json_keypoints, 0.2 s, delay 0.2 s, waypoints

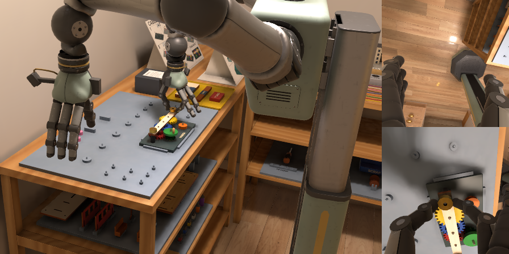R 418 -372 81, 0 1 -100, -97 24 0, 20, tips 0 -20 145, 23 93 137, 0 18 147, -23 93 137. L 447 391 327, 0 0 -100, 0 -100 0, 126, tips 0 76 145, 23 -74 147, 0 -74 147, -23 -74 147. Base. Camera 48 1259 806, 16 -89 -43, -98 -21 6
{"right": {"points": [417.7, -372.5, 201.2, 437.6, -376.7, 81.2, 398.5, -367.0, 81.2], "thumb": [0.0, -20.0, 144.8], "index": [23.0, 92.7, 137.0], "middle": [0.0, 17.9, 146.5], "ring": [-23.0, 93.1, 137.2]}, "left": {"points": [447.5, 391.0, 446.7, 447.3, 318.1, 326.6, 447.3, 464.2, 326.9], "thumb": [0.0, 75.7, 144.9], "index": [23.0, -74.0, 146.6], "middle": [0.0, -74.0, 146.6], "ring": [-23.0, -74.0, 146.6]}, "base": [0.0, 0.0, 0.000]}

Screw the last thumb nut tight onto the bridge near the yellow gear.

{"right": {"points": [417.9, -371.4, 201.2, 427.7, -379.8, 81.2, 408.9, -362.2, 81.2], "thumb": [0.0, -15.9, 143.7], "index": [23.0, 89.7, 138.9], "middle": [0.0, 11.7, 144.5], "ring": [-23.0, 94.4, 135.9]}, "left": {"points": [447.4, 392.2, 445.7, 447.3, 319.3, 325.6, 447.3, 465.4, 325.8]}, "base": [0.0, -0.1, 0.000]}
